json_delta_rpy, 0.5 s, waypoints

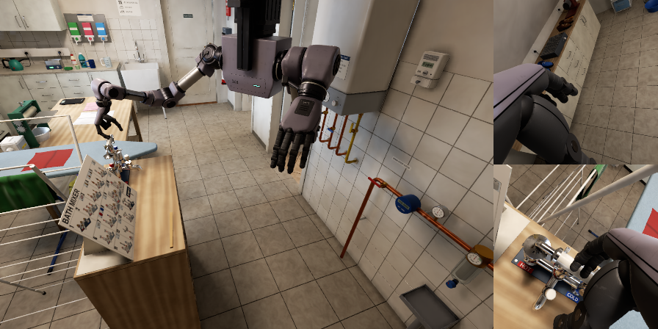R 494 -532 278, -31 32 -90, 70 -56 -44, 60, tips 15 9 124, 24 84 126, 5 84 125, -11 40 66, -27 38 60. L 593 425 530, 0 0 -100, -100 0 0, 96, tips 15 12 123, 26 -105 124, 5 -106 125, -16 -106 122, -40 -102 103. Base. Camera 1070 583 831, -72 -41 -57, -51 86 3

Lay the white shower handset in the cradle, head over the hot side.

{"right": {"position": {"x": -43.0, "y": 36.8, "z": 21.7}, "rotation": {"roll": 0.5, "pitch": 0.3, "yaw": 0.0}, "thumb": {"thumb_x": 0.1, "thumb_y": -0.2, "thumb_z": 0.0}, "index": {"index_x": 0.2, "index_y": 0.2, "index_z": 0.0}, "middle": {"middle_x": 0.0, "middle_y": -0.7, "middle_z": 0.0}, "ring": {"ring_x": -0.2, "ring_y": 0.0, "ring_z": 0.1}, "little": {"little_x": -0.2, "little_y": -0.3, "little_z": -0.8}}, "left": {"thumb": {"thumb_x": 0.0, "thumb_y": -0.1, "thumb_z": 0.0}}, "base": {"forward": 0.2, "left": -0.1, "turn_left": 0.0}}
